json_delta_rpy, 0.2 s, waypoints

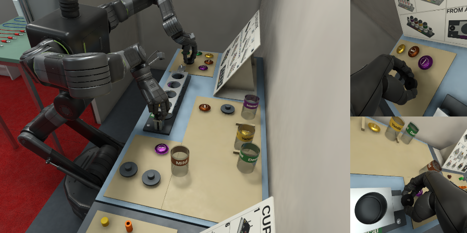R 399 -136 76, 1 0 -100, 82 -57 0, 18, tips 6 29 123, 25 59 125, 3 65 125, -10 41 57, -21 40 52. L 413 333 59, 0 0 -100, -50 -87 0, 23, tips 15 -26 124, 24 -64 125, 7 -65 126, -10 -42 56, -22 -42 51. Base. Camera 630 -805 660, -19 74 -65, 97 25 0

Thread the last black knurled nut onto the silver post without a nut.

{"right": {"position": {"x": -1.5, "y": -2.0, "z": 1.1}, "rotation": {"roll": -0.3, "pitch": 0.5, "yaw": -16.5}, "grip": 0.00, "thumb": {"thumb_x": 19.5, "thumb_y": 39.8, "thumb_z": -19.9}, "index": {"index_x": -5.0, "index_y": -19.8, "index_z": -8.9}, "middle": {"middle_x": 2.1, "middle_y": -21.8, "middle_z": -11.1}, "ring": {"ring_x": -1.0, "ring_y": 1.0, "ring_z": -1.0}, "little": {"little_x": 0.0, "little_y": 1.0, "little_z": -1.0}}, "left": {"position": {"x": -0.2, "y": -0.5, "z": 0.1}, "rotation": {"roll": 0.1, "pitch": 0.0, "yaw": 0.0}, "grip": 0.09, "thumb": {"thumb_x": 1.4, "thumb_y": -15.9, "thumb_z": -4.0}, "index": {"index_x": -0.6, "index_y": 7.1, "index_z": -1.9}, "middle": {"middle_x": -0.4, "middle_y": 8.4, "middle_z": -2.9}, "ring": {"ring_x": -0.2, "ring_y": 0.7, "ring_z": 0.1}, "little": {"little_x": 0.8, "little_y": 0.7, "little_z": 0.8}}}
